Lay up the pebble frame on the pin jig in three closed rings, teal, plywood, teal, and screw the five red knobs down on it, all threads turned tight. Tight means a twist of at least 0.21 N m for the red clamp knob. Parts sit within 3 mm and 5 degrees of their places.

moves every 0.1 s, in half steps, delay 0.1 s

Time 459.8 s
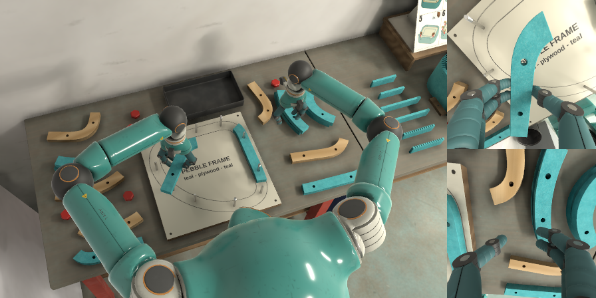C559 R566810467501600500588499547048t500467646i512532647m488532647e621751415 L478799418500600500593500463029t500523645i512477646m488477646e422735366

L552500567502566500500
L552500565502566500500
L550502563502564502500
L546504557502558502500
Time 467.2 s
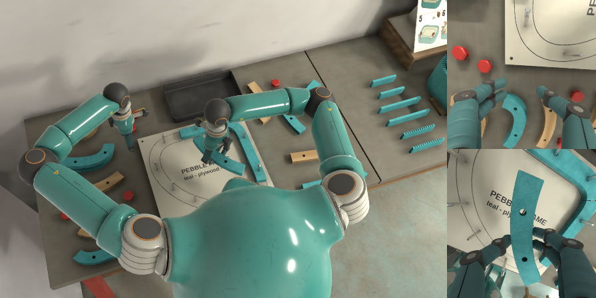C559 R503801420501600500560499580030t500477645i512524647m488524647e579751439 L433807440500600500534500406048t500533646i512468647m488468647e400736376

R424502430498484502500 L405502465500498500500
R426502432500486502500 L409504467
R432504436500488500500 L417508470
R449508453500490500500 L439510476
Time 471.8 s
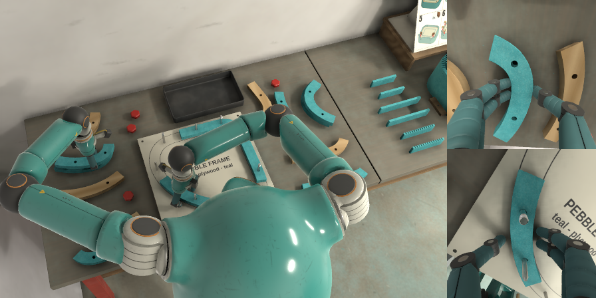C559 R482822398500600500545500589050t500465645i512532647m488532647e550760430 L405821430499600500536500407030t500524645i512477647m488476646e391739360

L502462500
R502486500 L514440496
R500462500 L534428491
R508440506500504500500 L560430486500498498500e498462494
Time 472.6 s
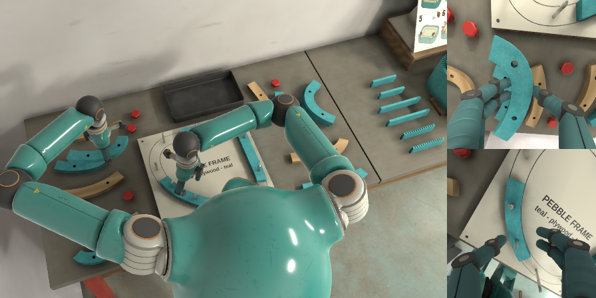C559 R487807402500600500550500587049t500467646i512532647m488532647e555752434 L423802425500600500537501407030t500524645i512477647m488476646e391730359

R580494564500516498500 L601492475500498498500
R580500564500516498500 L599494475500496500500
R580500566500514500500e598500503 L599498473e525504547
R580500566500514500500 L601500473498498498500e531504553
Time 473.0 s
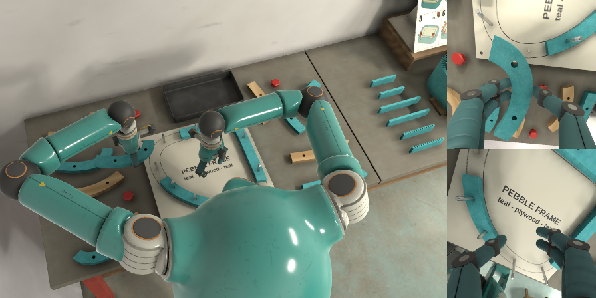C559 R504804416500600500560500580049t500467646i512532647m488532647e576750439 L445799419499600500539501408030t500524645i512477647m488476646e394731366

R582500566500516498500 L601498473
R582500564500516498500 L599500473500498498500
R578498564500516500500 L599500475500496500500
R578500564500516500500 L599500473
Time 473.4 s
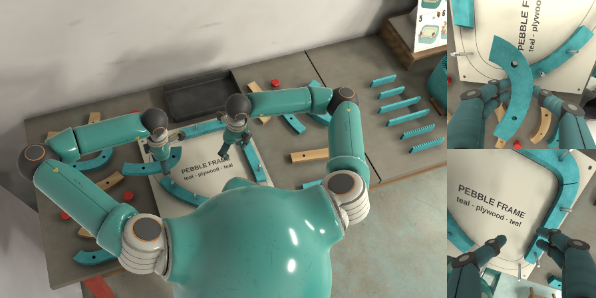C559 R522804431500600500569500572049t500467646i512532647m488532647e597749437 L467799414500600500540500408030t500524645i512477647m488476646e402733379

R580500566500516500500 L599500473
R580500566500516500500 L599498475500498498500
R580500564500514500500 L599500473
R580498564500514498500 L599500473498498498500e588504556
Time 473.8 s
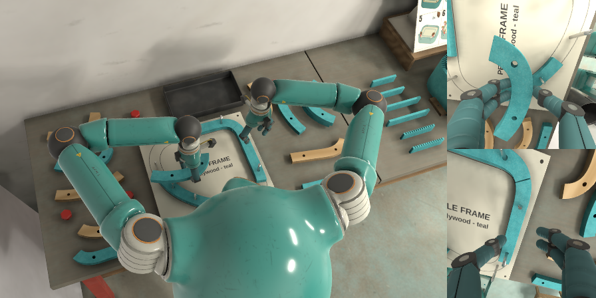C559 R537804444500600500576500564049t500467646i512532647m488532647e614746432 L486800409499600500542500409030t500524645i512477647m488476646e416736394

R580498566502516498500 L599500473
R580498566502516500500 L599500473500498500500
R580500564500516500500 L599500473500496500500
R580500564500516500500 L599500475
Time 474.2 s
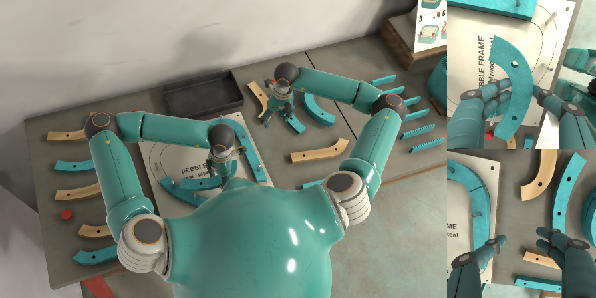C559 R557804461500600500584500554049t500467646i512532647m488532647e624742427 L511800402500600500543500410030t500524645i512477647m488476646e437738405

R578502564502516500500 L595502475
R580502564502516500500 L579506478500498498500
R580506564500514500500 L552508485
R576508564500514500500 L528508493
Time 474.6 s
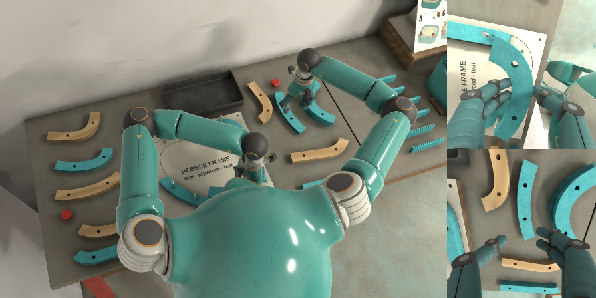C559 R575805475500600500590500543049t500467646i512532647m488532647e629741424 L531801397500600500545500411030t500524645i512477647m488476646e458739410

R572514562502516498500
R559522550502512498500 L502500500
R537528531
R518524514502502500500
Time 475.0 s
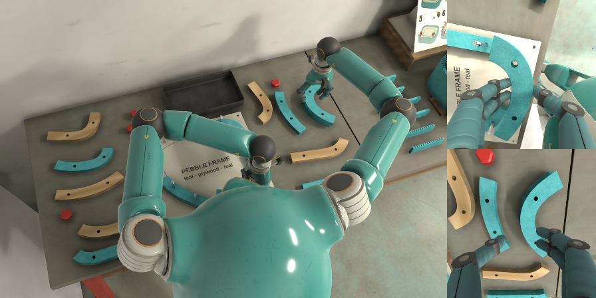C559 R590808489500600500594500533049t500467646i512532647m488532647e629742424 L535802396500600500545500411030t500524645i512477647m488476646e462740411

R506512504
R502502500
hold
hold
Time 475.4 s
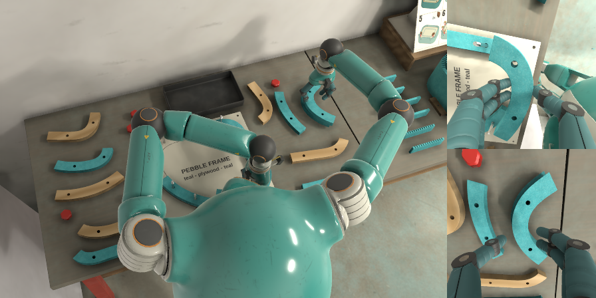C559 R592811491500600500595500532049t500467646i512532647m488532647e628744424 L535802396500600500545500411030t500524645i512477647m488476646e462740411

R496520504 L498510502
R494538506498498500500 L496516504500498502500
R496542506 L496514504
R498534504 L500508502
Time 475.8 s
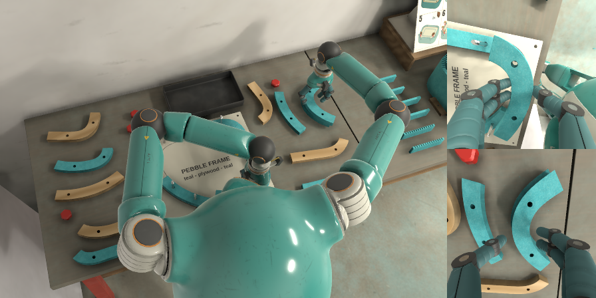C559 R592815491500600500594500533049t500467646i512532647m488532647e627746425 L535804396500600499546500411030t500524645i512477647m488476646e462741410

R500530500
R500524500
R500514500 L500500500
hold
